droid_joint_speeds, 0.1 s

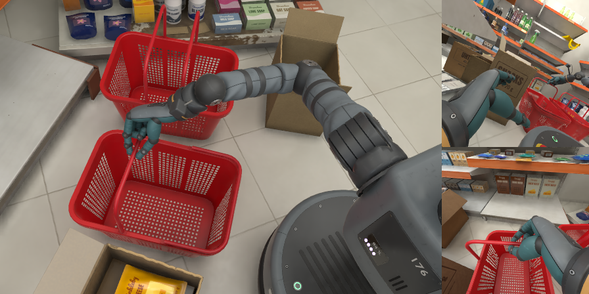R joints -41 57 50 119 -127 58 -110, 394 -436 362, 46 34 -82, 60 -80 1, 1, tips 16 34 124, 16 56 125, 6 44 67, -10 42 59, -21 40 53. L joints -35 43 -3 110 -28 49 120, 269 105 303, -4 -98 -18, -91 12 -40, 96, tips 15 12 123, 21 -106 124, 4 -106 125, -13 -107 122, -28 -104 102. Torso joints 125. Camera 500 -9 1107, -33 -41 -85, -89 44 12

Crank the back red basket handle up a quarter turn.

[0.02, 0.04, 0.01, -0.01, 0.02, 0.02, 0.01, 0.98, 0.000, -0.011, -0.010, -0.011, 0.014, 0.001, 0.000, 0.000, 0.000, 0.000, 0.000, 0.000, 0.000, 0.000, 0.000, 0.00, 0.00, 0.00, 0.00, 0.00, 0.00, 0.00, 0.00, 0.000, 0.000, 0.000, 0.000, 0.000, 0.000, 0.000, 0.000, 0.000, 0.000, 0.000, 0.000, 0.000, 0.000, 0.000, 0.000]
